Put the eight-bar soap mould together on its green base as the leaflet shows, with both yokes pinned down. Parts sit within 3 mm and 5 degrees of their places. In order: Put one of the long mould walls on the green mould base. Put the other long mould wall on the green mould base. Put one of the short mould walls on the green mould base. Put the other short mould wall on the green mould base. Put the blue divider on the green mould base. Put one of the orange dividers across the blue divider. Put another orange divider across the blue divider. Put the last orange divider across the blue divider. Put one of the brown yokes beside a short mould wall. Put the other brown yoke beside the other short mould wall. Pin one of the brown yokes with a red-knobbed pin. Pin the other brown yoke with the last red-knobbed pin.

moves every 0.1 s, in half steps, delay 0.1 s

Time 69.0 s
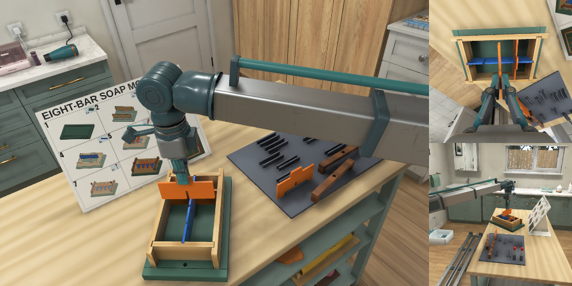C538 R471620372500600500508500600003e495567365

hold
hold
hold
R501512502
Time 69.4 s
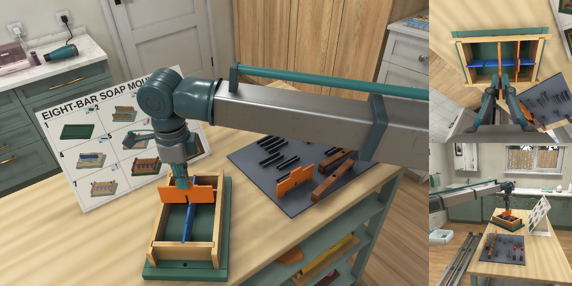C538 R471622372500600500508500600003e495568365

R501522502502500499500
R502528499
R500528500
R500532500
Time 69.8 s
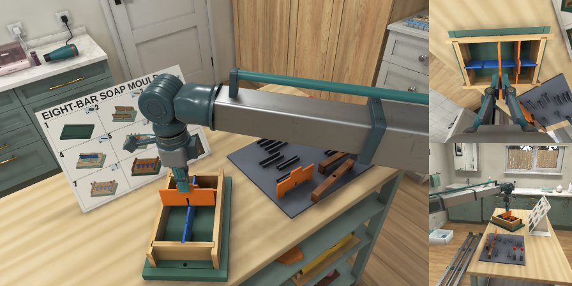C538 R471625372500600501508499600003e495571364

R500538500
R500540500
R500536500
R500532500
